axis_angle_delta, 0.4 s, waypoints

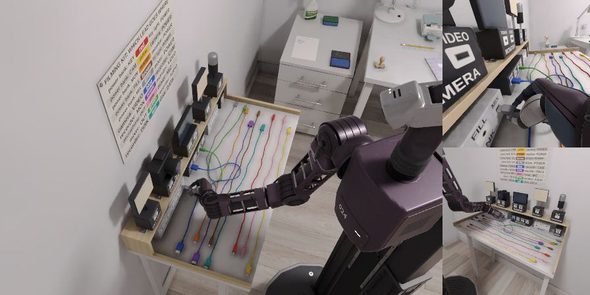R 381 -479 824, 54 -50 -67, -69 -72 -2, 3, tips 13 29 104, 13 51 105, 5 38 52, -9 36 48, -17 32 46. Base. Camera 555 289 2048, -22 -58 -78, -93 36 0

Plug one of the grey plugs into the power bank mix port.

position: 0.3 -0.3 0.0; rotation: 0.08 0.99 -0.10 0.1; gripper: 0.0; thumb: 0.3 2.1 -0.9; index: 0.4 -2.1 -0.9; middle: 0.0 0.0 0.1; ring: 0.0 0.0 -0.1; little: 0.1 0.0 0.0
base: 0.0 0.0 0.0
